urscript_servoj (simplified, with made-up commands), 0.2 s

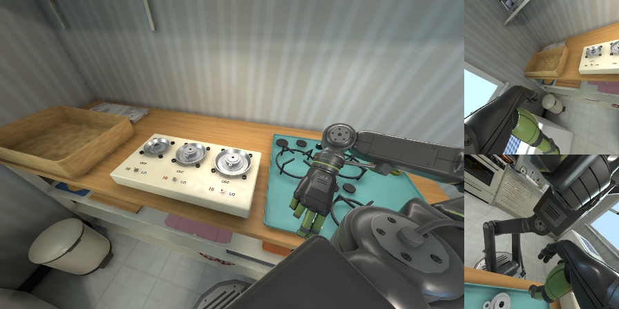R joints 82 112 -88 136 139 -88 -95, 135 -295 964, -10 21 -97, -42 88 23, 55, tips 15 12 125, 24 82 125, 6 82 125, -10 41 66, -21 39 59. L joints 27 122 18 101 122 -89 19, 301 387 1289, 0 0 -100, -100 0 0, 96, tips 15 12 123, 21 -106 124, 4 -106 125, -13 -107 122, -28 -104 102. Torso joints 386. Base. Head -32 43. Camera 89 -44 1361, 62 -38 -68, -52 -85 0
right: servoj([1.4320, 1.9591, -1.5318, 2.3726, 2.4240, -1.5354, -1.6652])
right: rq_move(108)
right: set_thumb([0.015, 0.012, 0.125])
right: set_index([0.024, 0.082, 0.125])
right: set_middle([0.006, 0.082, 0.125])
right: set_ring([-0.010, 0.041, 0.066])
right: set_little([-0.021, 0.039, 0.059])
left: servoj([0.4692, 2.1319, 0.3210, 1.7703, 2.1335, -1.5616, 0.3398])
left: rq_move(0)
left: set_thumb([0.015, 0.012, 0.123])
left: set_index([0.021, -0.106, 0.124])
left: set_middle([0.004, -0.106, 0.125])
left: set_ring([-0.013, -0.107, 0.122])
left: set_little([-0.028, -0.104, 0.102])
set_torso([0.386])
set_base([0.000, 0.000, 0.0000])
set_head([-0.5503, 0.7502])

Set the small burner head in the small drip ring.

right: servoj([1.3905, 2.0376, -1.6063, 2.3906, 2.3662, -1.5757, -1.8093])
right: set_index([0.024, 0.083, 0.125])
right: set_middle([0.006, 0.083, 0.125])
right: set_ring([-0.010, 0.041, 0.065])
right: set_little([-0.021, 0.039, 0.060])
left: servoj([0.4662, 2.1332, 0.3220, 1.7693, 2.1335, -1.5602, 0.3393])
set_base([0.000, 0.000, -0.0001])
